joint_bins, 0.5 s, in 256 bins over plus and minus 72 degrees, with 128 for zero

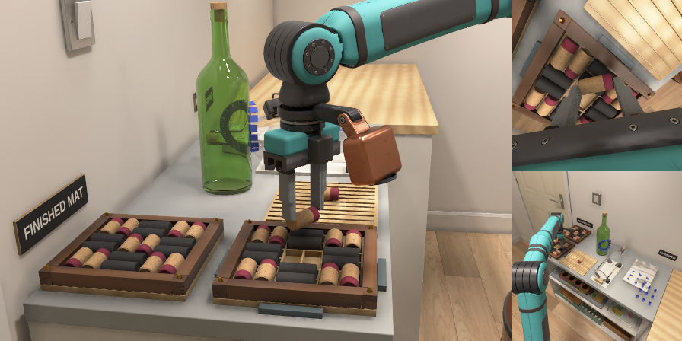R joints -49 23 78 0 79 -105, 602 627 76, 0 0 -100, -43 -90 0, 49. Camera 338 1398 405, 38 -87 -32, -92 -39 -3

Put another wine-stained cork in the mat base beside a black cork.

125 134 118 128 131 82 91
